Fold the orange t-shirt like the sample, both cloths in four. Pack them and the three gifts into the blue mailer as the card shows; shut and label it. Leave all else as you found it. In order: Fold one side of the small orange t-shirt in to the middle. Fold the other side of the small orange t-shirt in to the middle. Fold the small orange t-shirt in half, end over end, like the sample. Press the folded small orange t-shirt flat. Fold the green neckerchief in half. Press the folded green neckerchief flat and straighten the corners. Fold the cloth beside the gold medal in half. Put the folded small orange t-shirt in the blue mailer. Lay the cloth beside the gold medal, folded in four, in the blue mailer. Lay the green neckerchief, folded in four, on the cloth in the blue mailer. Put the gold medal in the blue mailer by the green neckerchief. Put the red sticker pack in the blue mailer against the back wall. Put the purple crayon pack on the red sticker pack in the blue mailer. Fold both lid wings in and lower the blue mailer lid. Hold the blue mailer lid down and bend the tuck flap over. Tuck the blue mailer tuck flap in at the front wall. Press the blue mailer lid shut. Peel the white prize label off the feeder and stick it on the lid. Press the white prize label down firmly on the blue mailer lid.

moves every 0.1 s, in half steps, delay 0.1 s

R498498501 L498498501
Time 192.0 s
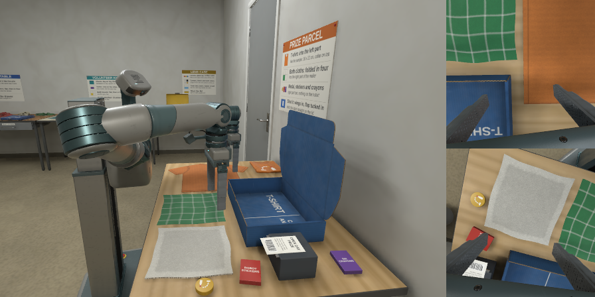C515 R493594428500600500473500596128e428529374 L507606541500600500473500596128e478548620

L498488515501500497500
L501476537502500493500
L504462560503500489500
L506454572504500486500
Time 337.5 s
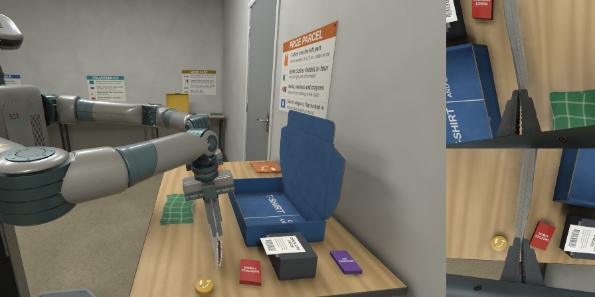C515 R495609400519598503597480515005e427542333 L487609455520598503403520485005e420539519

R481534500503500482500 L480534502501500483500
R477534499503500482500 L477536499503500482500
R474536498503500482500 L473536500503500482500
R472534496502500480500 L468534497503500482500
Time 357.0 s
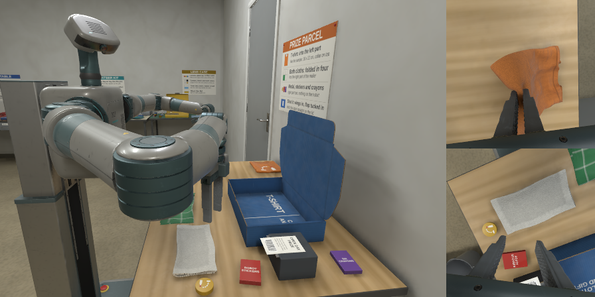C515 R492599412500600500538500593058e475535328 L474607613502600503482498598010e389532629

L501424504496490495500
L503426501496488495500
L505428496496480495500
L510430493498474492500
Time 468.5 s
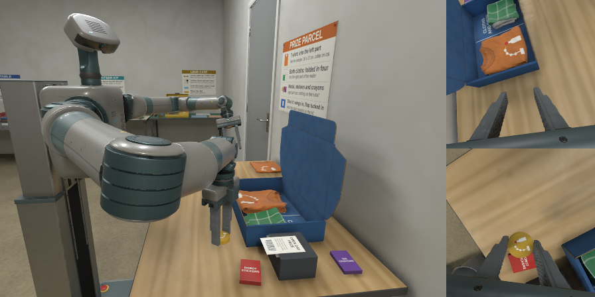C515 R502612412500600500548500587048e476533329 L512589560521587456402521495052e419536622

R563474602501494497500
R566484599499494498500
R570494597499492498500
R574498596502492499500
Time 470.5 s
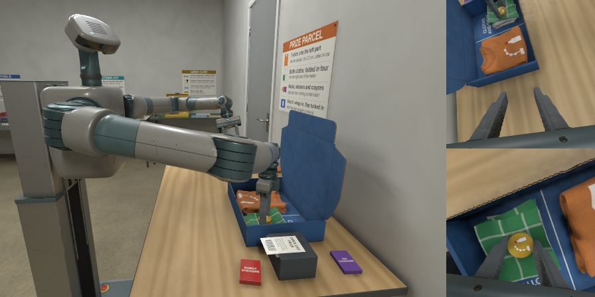C515 R538631457500600500537500593048e503545382 L512589560521587456402521495052e419536622

R499518498
hold
hold
hold
R497502497498500501512
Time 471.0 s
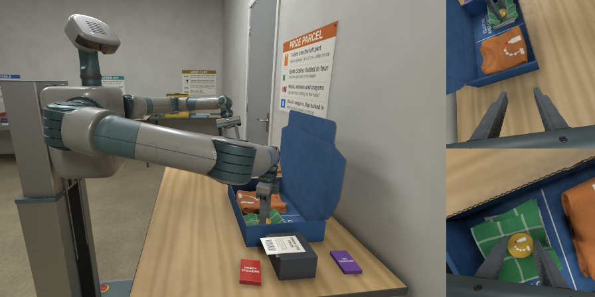C515 R539633457500600501537499593048e503546382 L512589560521587456402521495052e419536622

hold
hold
R497502499500500500500
R497490499
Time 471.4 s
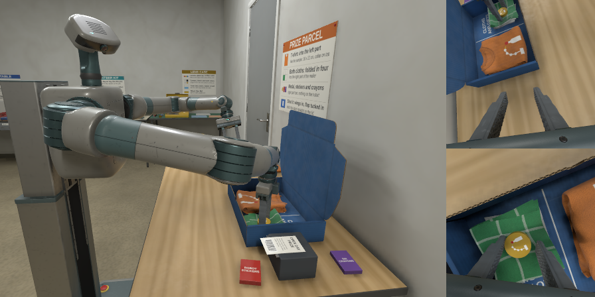C515 R538633457500600500537500593060e503546382 L512589560521587456402521495052e419536622

R497468497
R497446497
R496434495
R496430495
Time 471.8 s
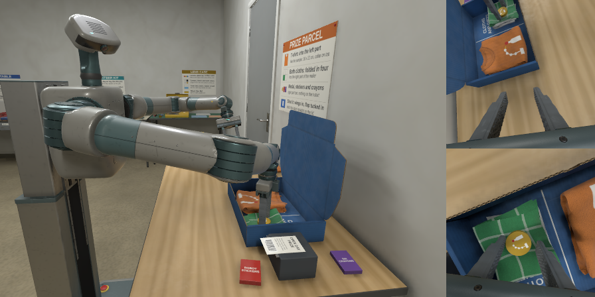C515 R538628457500600500537500593060e503542381 L512589560521587456402521495052e419536622

R496430495
R497442497
R497464497
R497484499
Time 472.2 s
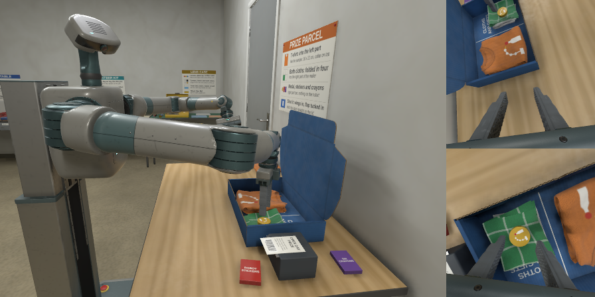C515 R538617457500600500537500593060e503537380 L512589560521587456402521495052e419536622

hold
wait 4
R499498496
hold
hold
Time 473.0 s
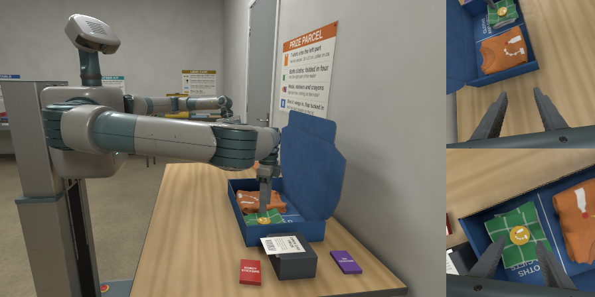C515 R538616457500600500537500593060e503537380 L512589560521587456402521495052e419536622

R487484479499498496509
R475468462498494494518
R466456444497490490500
R460456433497490490508
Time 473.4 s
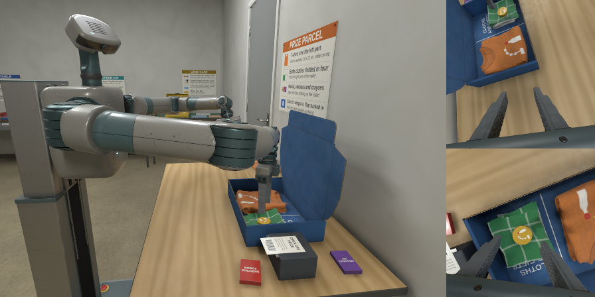C515 R536613453502600499535500594078e502534374 L512589560521587456402521495052e419536622

R458466427497488490500e474468424
R458476421497488490506e471478421
R456488411497488490500e464484413 Le508504498
R450496400497488490505
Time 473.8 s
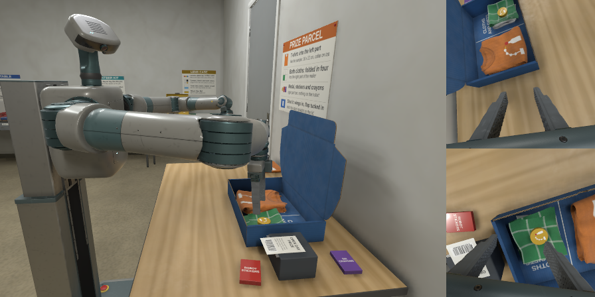C515 R529608441509600498528499596092e497529360 L512589560521587456402521495052e419535622

R448504393497486490500
R446506389496486489506
R449510390496486489500
R455512395497486490505
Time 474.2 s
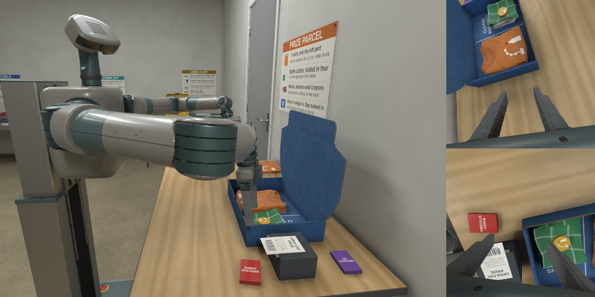C515 R521609423516599497521499598103e486530341 L512589560521587456402521495052e419536622

R467514408497486490500
R479518421498488492500
R489532437498490492500
R497546449498492492500e466516466
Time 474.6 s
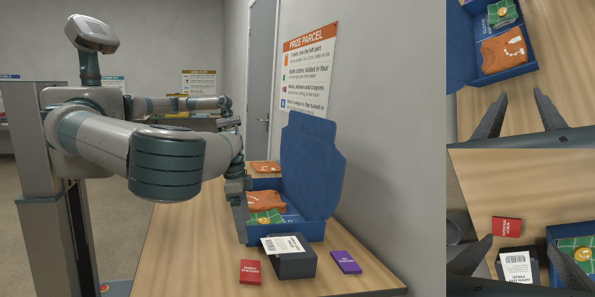C515 R516611408522598498513499599108e476532328 L512589560521587456402521495052e419536622

R501562462498494494500
R501568470498494494500
R500552481
R499528490
